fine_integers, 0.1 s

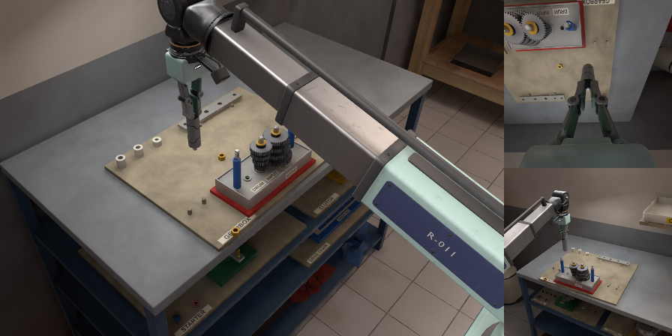R 790 -3 239, 0 0 -100, -2 100 0, 8. Base. Camera 125 540 826, 50 -56 -66, -73 -68 1
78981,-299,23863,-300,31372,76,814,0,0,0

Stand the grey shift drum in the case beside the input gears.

73125,-4748,25826,-309,31388,61,1,-24,0,0
